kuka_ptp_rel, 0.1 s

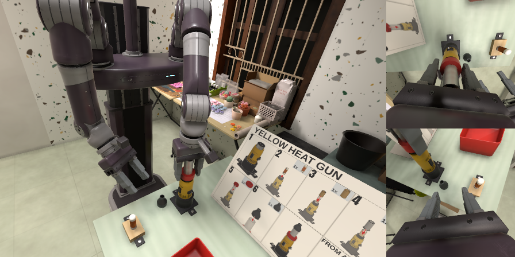R joints 20 35 69 83 133 48 -8, 411 -190 898, 58 36 -73, 53 -85 0, 54. L joints -30 61 17 63 0 40 -164, 488 -62 939, -1 1 -100, -24 -97 0, 55. Torso joints 853. Base. Camera 817 -342 1363, -65 55 -52, 60 80 10

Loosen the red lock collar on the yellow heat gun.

L: PTP_REL {A1 0.02, A2 -0.15, A3 0.12, A4 0.15, A5 0.06, A6 -0.32, A7 -0.02}
